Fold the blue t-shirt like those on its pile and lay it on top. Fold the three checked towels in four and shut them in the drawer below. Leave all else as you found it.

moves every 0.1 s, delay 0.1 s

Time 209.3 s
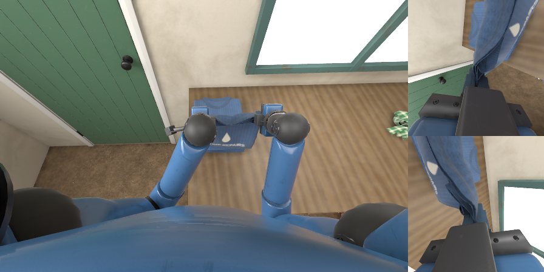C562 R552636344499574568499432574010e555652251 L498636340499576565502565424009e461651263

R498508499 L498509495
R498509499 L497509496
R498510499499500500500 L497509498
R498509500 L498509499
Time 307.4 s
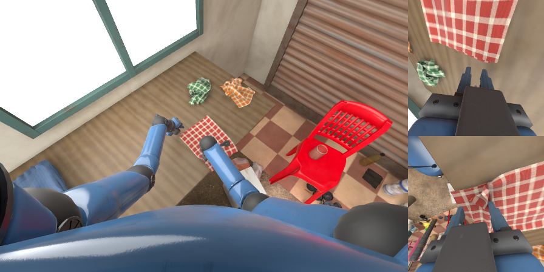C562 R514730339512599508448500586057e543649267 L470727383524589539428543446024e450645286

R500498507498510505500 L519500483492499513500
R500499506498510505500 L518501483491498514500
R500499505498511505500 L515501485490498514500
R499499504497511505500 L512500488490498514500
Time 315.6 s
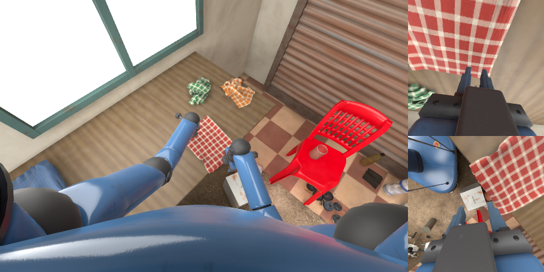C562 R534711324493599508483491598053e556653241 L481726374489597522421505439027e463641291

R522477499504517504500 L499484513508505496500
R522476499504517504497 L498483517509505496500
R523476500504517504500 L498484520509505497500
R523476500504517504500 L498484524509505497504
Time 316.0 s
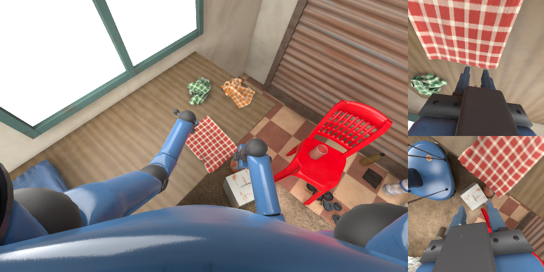C562 R544701324490598517509484598050e556652235 L480719381497594535417517447029e460644287

R523476500504517504500 L497485527509504496500
R522477500504516504500 L497485528509504496500
R521479500503515504500 L496486529508504497500
R519480500503514503497 L496487530508504497504
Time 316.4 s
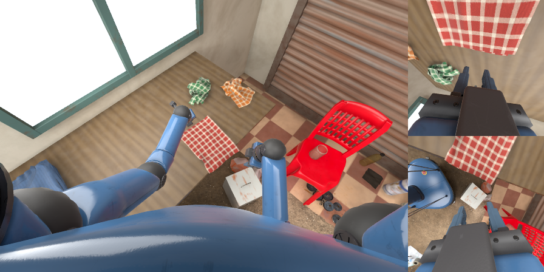C562 R554690324488596525534480592050e554652231 L479713394504589546415528455033e458642291

R518481500503513503500 L496489528507504497500
R516483500503512503500 L497490526507503497500
R514486500502511502500 L497491524506503498500
R512488500502508502500 L497493520504503498500
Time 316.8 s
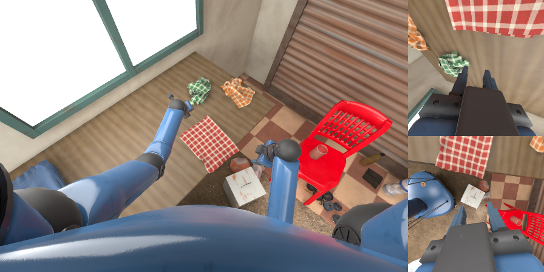C562 R561683323489594531552478583047e553652230 L478709405511583555414535463037e457638298

R507493500501505501500 L498495512503501499500
L499498503501500500500
R500500500500500500500
hold
hold
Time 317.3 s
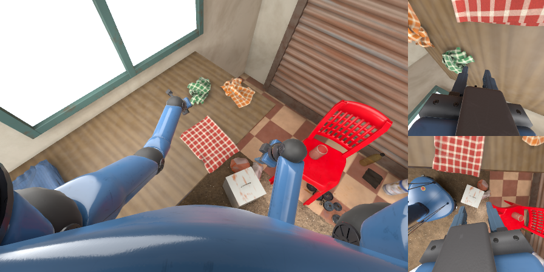C562 R563681324490594533555478580047e553652230 L477707408512582556414537465037e457637300

L500500500
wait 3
L498500499 B500500499
L495500498500499500500 B501500497
L493500497 B501500495
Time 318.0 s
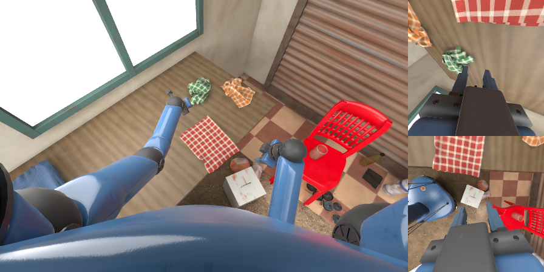C562 R563681324490594533555478580047e553652230 L477708408512582556414537465037e457637300

L491500497500499500500 B502499493
L487500495500498500500 B503499491
L485500494500497500500 B504499489
L482500493500497500500 B504498487
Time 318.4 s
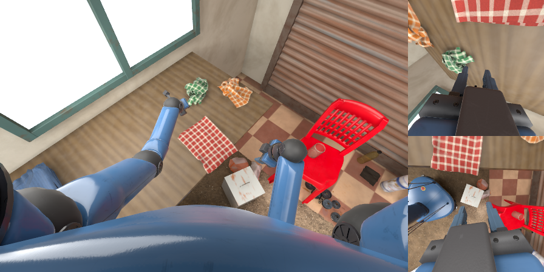C562 R563681324490594533555478580047e553652231 L472708406510582556415537462037e455639297

L480499492500497500500 B505498485
L478500490500497500500 B505498483
L476500490500497500500 B506498482
L475500489500496500500 B506497481
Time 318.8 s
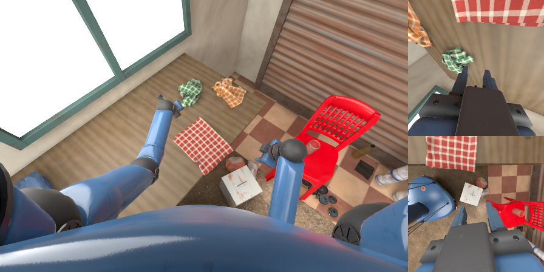C562 R563681324490594533555478580047e553652230 L463708403508582557417537459037e452643291

L473500488500496500500 B507497480
L472500487500496500500 B507498479
L472500485500496500500 B507498478
L471500484500495500500 B507497477
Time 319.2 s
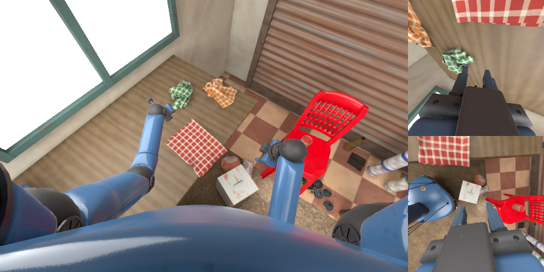C562 R563681324490594533555478580047e552652230 L450707397505582557420537454037e448646285

L470500484500495501500 B507497476
L471500483500495501500 B507497476
L471500482500495500500 B507497477
L471500482500496500500 B508497477
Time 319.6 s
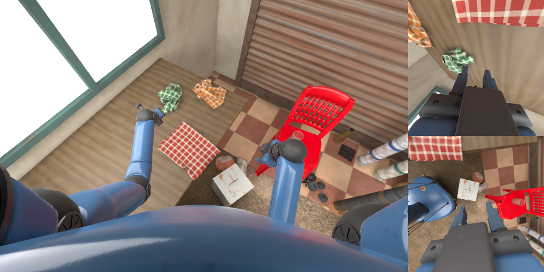C562 R563681324490594533555478580047e553652230 L438708390500582558423537448037e446649277

L472500482500496500500 B508497477
L472500482500495500500 B507497477
L474500483500495500500 B507497478
R500499499 L476500482500496500500 B507497479
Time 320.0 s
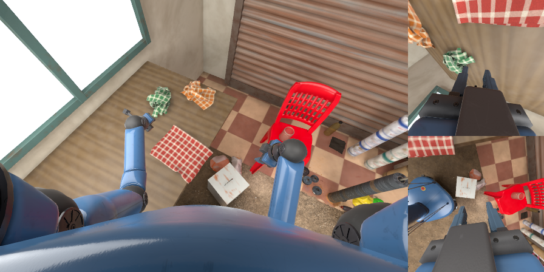C562 R563681323490594533555478580047e553652230 L425708382497582557427537443037e444650270

L477499482500496500500 B506497480
L479500483500496501500 B505498481
L481500485500497501500 B505498483
L482500486500497500500 B505498484
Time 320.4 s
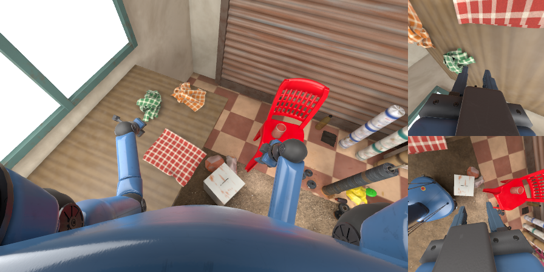C562 R563681323490594533555478580047e552652230 L415708375493582557430537439037e443651265

L484500487500497500500 B505498486
L486500489500497500500 B504499487
L488500490 B504499489
L491499492500499500500 B503499491
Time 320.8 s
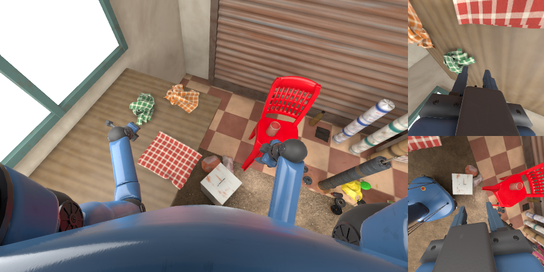C562 R563681323490594533555478580047e553652230 L409708369491582557433537436037e443652262

L493499494500498500500 B502499494
L495500496 B501499496
L498500497
hold
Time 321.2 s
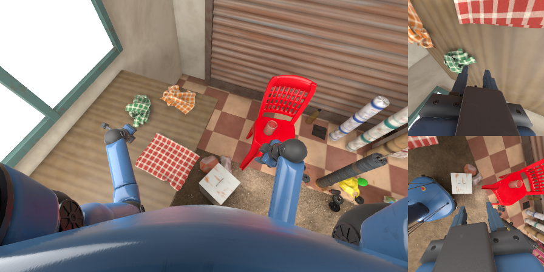C562 R563681323490594533555478580047e553652230 L406708367490582557434537435037e443652260

hold
hold
hold
R500501500 L500499500
R500503500e500504500 Le500504500
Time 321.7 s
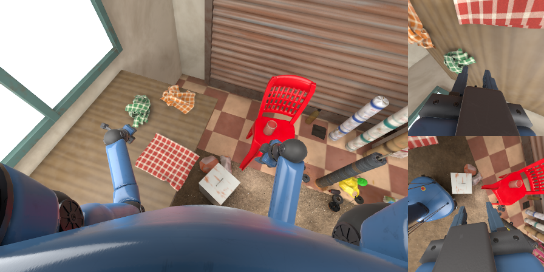C562 R563681324490594533555478580047e553652230 L406707367490582557434537435037e443652260

R500506500e500507500 Le500507499
R500508500e500509500 Le500509499
R500510500e500511500 Le500511499
R500513500e500513500 Le500513500
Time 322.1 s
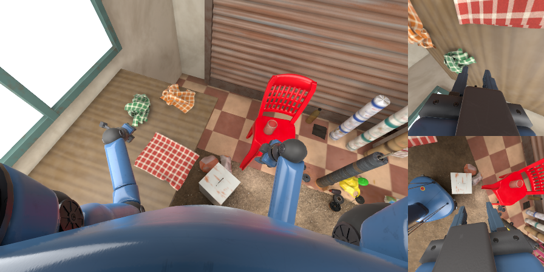C562 R563681324490594533555478580047e553652230 L406704367490582557434537435037e443652260

R500514500e500515500 Le500515500
R500516500e500517500 L500499500e500517500
R500518500e500519500 Le500519501
R500519500e500520500 Le499520501
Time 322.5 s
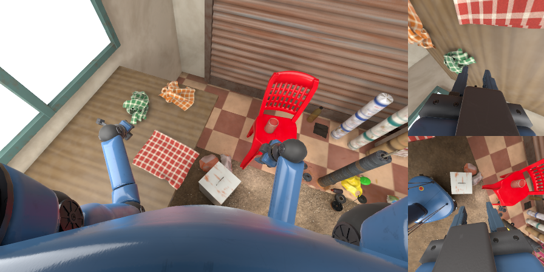C562 R563681324490594533555478580047e553652230 L406696367490582557434537435037e443652260

R500519500e500520500 Le499520502
R500520500e500520500 Le499520502
R500521500e500520499 Le499520503
R500522499e500520499 Le499520503
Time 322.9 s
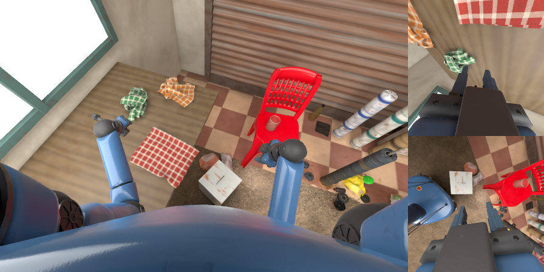C562 R563682324490594533555478580047e553652230 L406687367490582557434537435037e443652261

R500521499e500520499 Le498520504
R500521500e500521500 Le498520505
R500520500e500521501 Le498520505
R500519500e500521501 Le498520506
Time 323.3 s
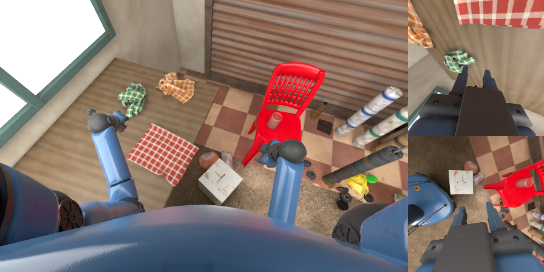C562 R563682323490594533555478580047e552652230 L406678367490582557434537435037e442652263

R500517500e500521501 Le497519506
R500515500e500518501 Le498517506
R500514500e500515500 L500500500e498514505
R500513500e500512500 Le498512504
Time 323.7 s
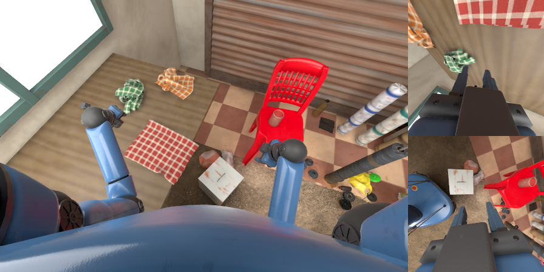C562 R563681324490594533555478580047e553652230 L406670367490582557434537435037e441651265

R500511500e500510500 Le498510504
R500508500e500508500 L500501500
R500505500e500506500
R500503499
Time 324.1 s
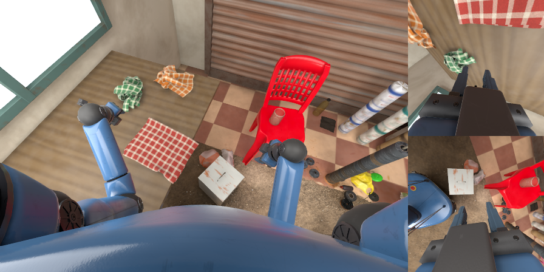C562 R563681324490594533555478580047e553652230 L406666367490582557434537435037e441651266

hold
hold
hold
L497504506497497499500
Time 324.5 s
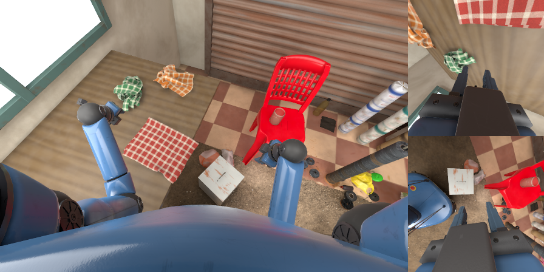C562 R563681323490594533555478580047e553652230 L406666367490582557434537435037e441651266

L494509513493495498503
R500500501 L492512518490493498500
L491514521488491497504
L490516524487490496500
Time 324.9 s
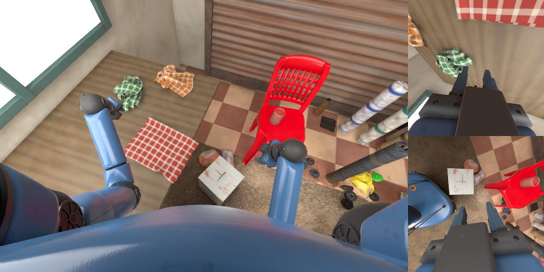C562 R563681324490594533555478580047e553652230 L403671374488589544443529424037e437647279

L489516525487489496506
L489516525486489497500
L489516525486489497500
L490515524487490496500
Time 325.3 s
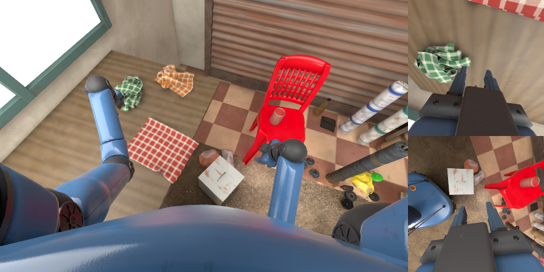C562 R563681324490594533555478580047e553652230 L398679386487597522458514410043e431636299

L492513521488491497500
L493511517490492498500
L494509513492494498503
L497505507495496498500
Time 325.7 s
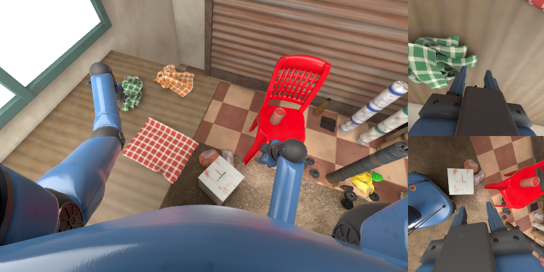C562 R563681323490594533555478580047e553652230 L395684394490599505469501405043e426620315

hold
hold
hold
hold
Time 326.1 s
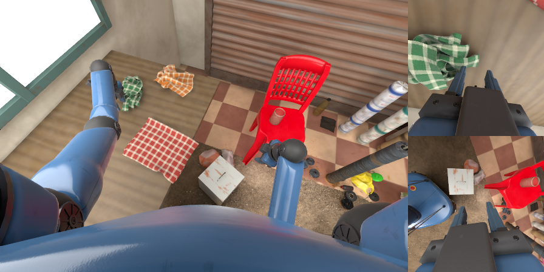C562 R563681324490594533555478580047e553652231 L395684394490599503471500404046e425618317

hold
hold
L500502501501501499500
L500504502501502498497
L499507503501502496500
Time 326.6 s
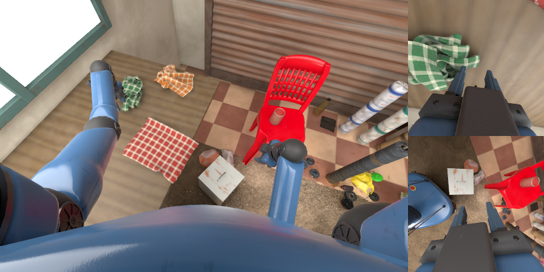C562 R563681324490594533555478580047e553652230 L394685395492600504469501405046e425618317

L500509504502503495500
L501511504502503495500
L501512503502502495500
L500512502
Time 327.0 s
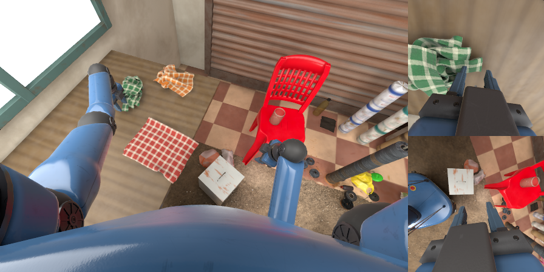C562 R563681324490594533555478580047e553652230 L395690396500600506466506406043e422613319

L500512501501501499500
L500511500
L500510499
L500505500
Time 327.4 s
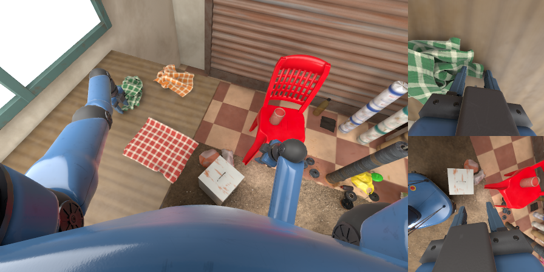C562 R563681324490594533555478580047e552652231 L395695397501600508465507407043e421609322

hold
hold
hold
L501504499499500500494
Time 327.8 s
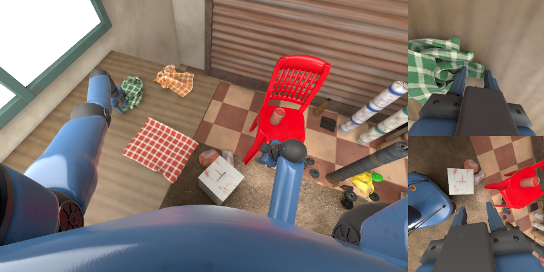C562 R563681324490594533555478580047e552652231 L394695397501600508465508407043e420609322

hold
hold
hold
L500504498
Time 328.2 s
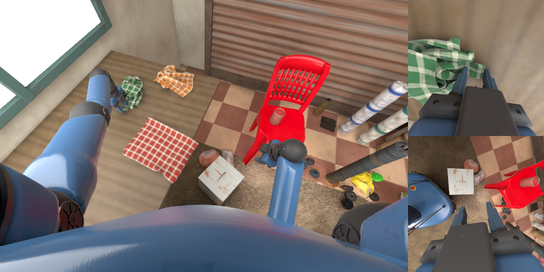C562 R563681324490594533555478580047e552652231 L395695398501600508465508407037e420608323

hold
L500504498499499501492
hold
L500504497
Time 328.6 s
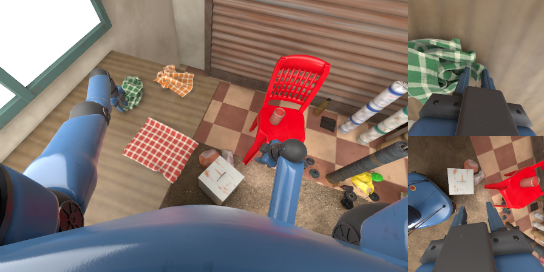C562 R563681324490594533555478580047e552652231 L394694398501600508466508406029e420608323

hold
L500504497499500500494
hold
hold
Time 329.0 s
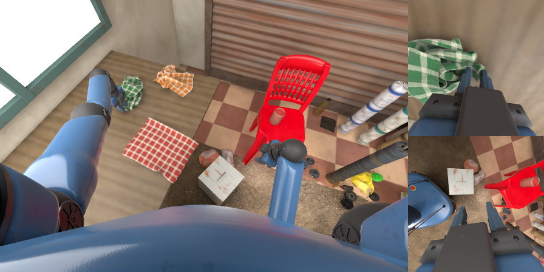C562 R563681324490594533555478580047e552652231 L394694398501600508466508406024e420609322

hold
R500500500 L500504497498500501493
hold
L501504497499500500500
hold
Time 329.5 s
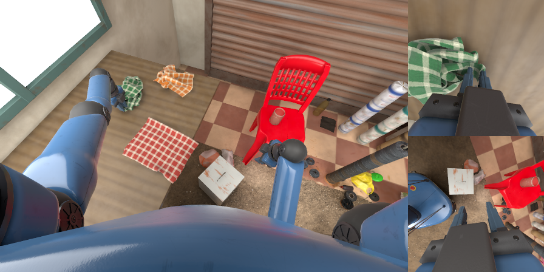C562 R563681324490594533555478580047e552652231 L394694398500600508466508406017e420608323

L500504497499500500493
hold
hold
hold
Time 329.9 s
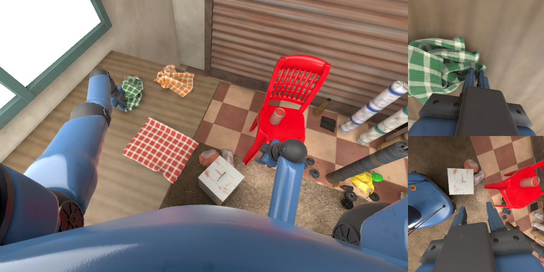C562 R563681324490594533555478580047e552652231 L394694398501600508466508406011e420608323

L500505497499501500496
hold
hold
hold
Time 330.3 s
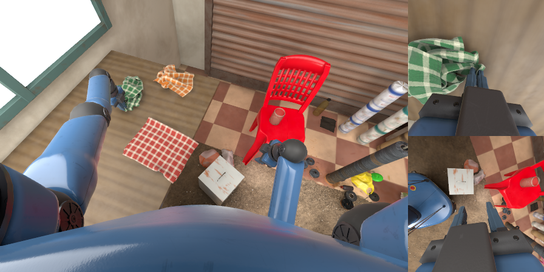C562 R563681324490594533555478580047e552652231 L394694397501600508465508407006e420608323

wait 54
L501498498
L501491497
L500483498499500501495
L500479498500500501500
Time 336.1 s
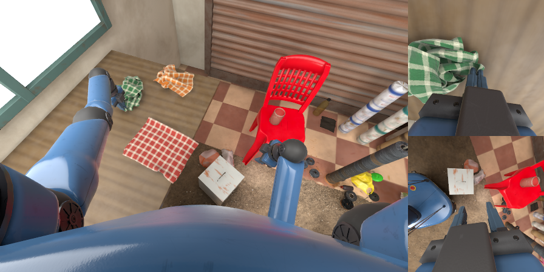C562 R563681323490594533555478580047e553652230 L395692396501600507465507407004e422614319

L501476498502501501500
L501474498503503502500
L501470499506505505500
L501467499508507507500
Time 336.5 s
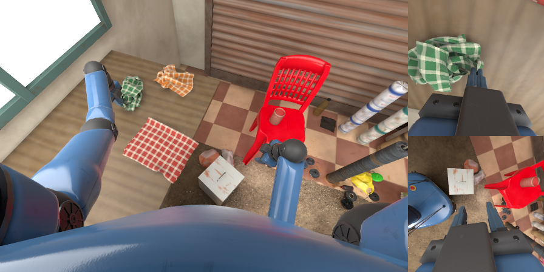C562 R563681324490594533555478580047e552652230 L395680396498599511462510408002e424622313

L502465498509508508500
L504461498510509508500
L505459498510510508500
L505458498510510508500
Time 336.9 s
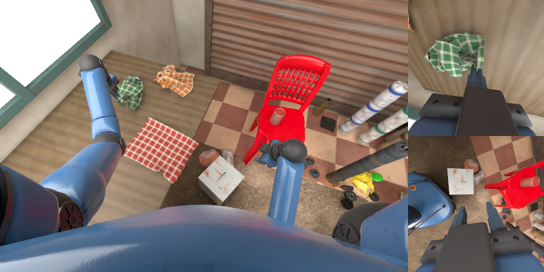C562 R563681323490594533555478580047e553652230 L396664395489596527449517416002e428630306

L506457498511510509500
L507456499512510509500
L507456499512510509500
L507457498511510509500
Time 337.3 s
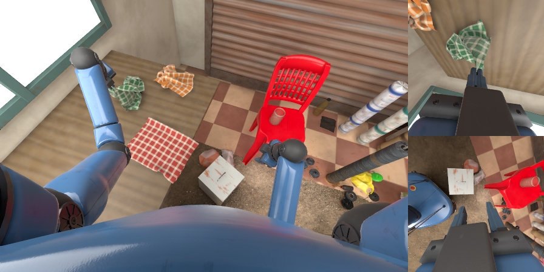C562 R563681323490594533555478580047e553652230 L399645394482587545435523428002e431634302

L507458498511510510500
L506460498510509512500
L506462498510508512500
L507463498510508512500
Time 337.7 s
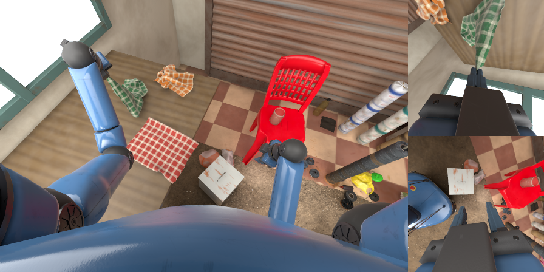C562 R563681323490594533555478580047e553652230 L402627393476575561421522442002e433636300

L507464498510508512500
L507466498509507511500
L507468499509507511500
L507470499509507510500
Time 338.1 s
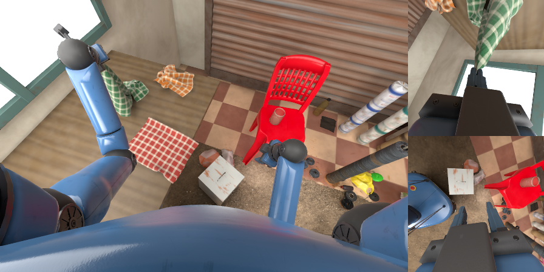C562 R563681323490594533555478580047e552652230 L405611392472561574412515454002e435637299

L507473498508506509500
L507476498507505508500
L504485499505503505500
L502495500
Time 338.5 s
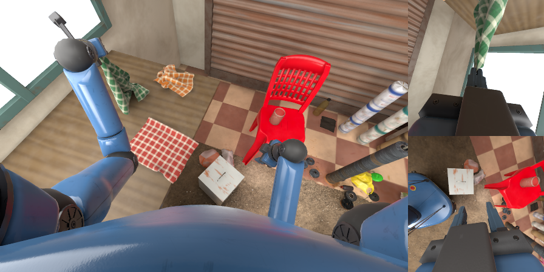C562 R563681323490594533555478580047e553652230 L408600392471548583407508463002e436637298

hold
hold
hold
hold
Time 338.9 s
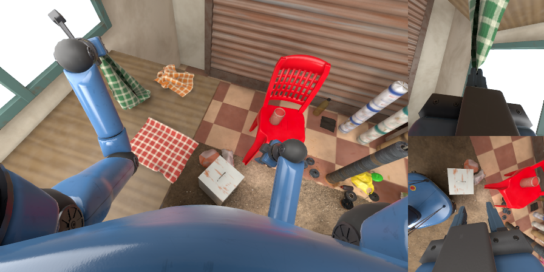C562 R563681323490594533555478580047e553652230 L408600392471547583407508463002e436637298

hold
hold
hold
hold
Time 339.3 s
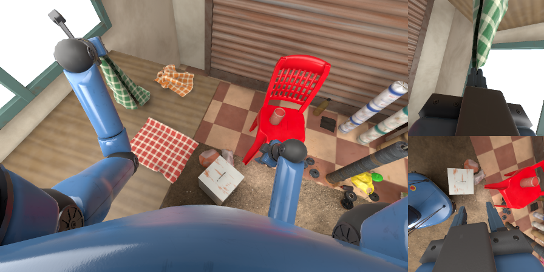C562 R563681323490594533555478580047e552652230 L408600392471547583407508463002e436637298

hold
hold
hold
hold
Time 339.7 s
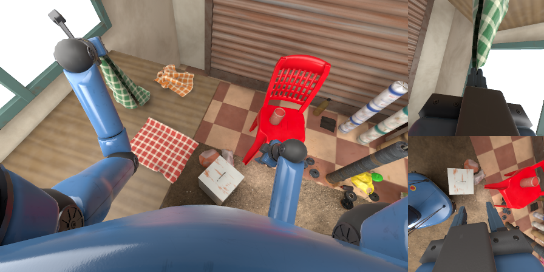C562 R563681323490594533555478580047e553652230 L408600392471547583407508463002e436637298

hold
hold
hold
hold
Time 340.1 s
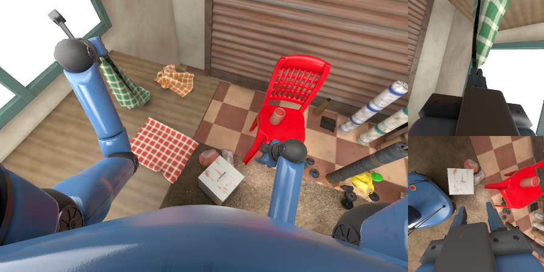C562 R563681323490594533555478580047e553652230 L408600392471547583407508463002e436637298

hold
hold
hold
hold
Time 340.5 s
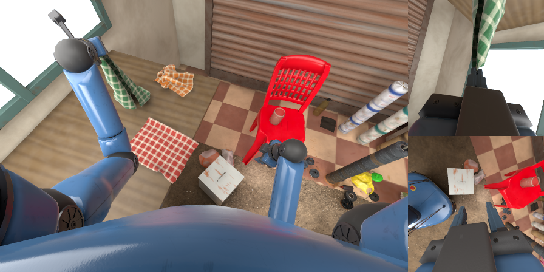C562 R563681323490594533555478580047e553652230 L408600392471547583407508463002e436637298

hold
hold
hold
hold
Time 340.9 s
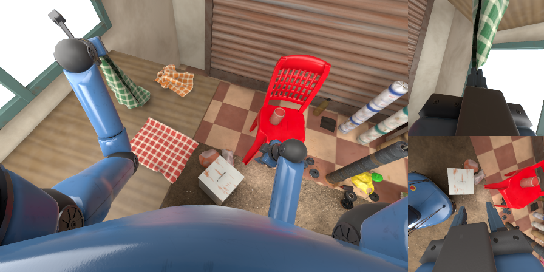C562 R563681323490594533555478580047e553652230 L408600392471547583407508463002e436637298

hold
hold
hold
hold
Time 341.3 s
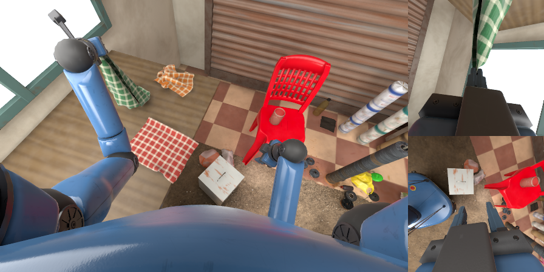C562 R563681323490594533555478580047e553652230 L408600392471547583407508463002e436637298

hold
hold
R500498500 L500498500
R500494500e500495500 L500494500e500494500
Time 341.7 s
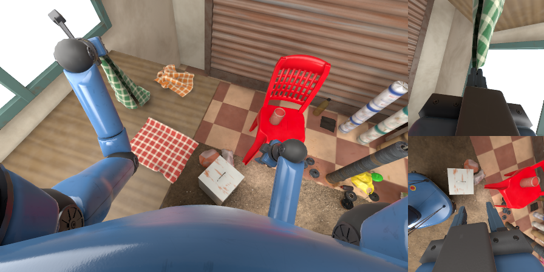C562 R563681323490594533555478580047e553652230 L408600392471547583407508463002e436637298

R500488500e500488500 L500488500e500488500
R500483500e500482500 L500482499e500482500
R500478499e500480500 L500478499e500479501
R500473499e500480502 L500473499e499476504
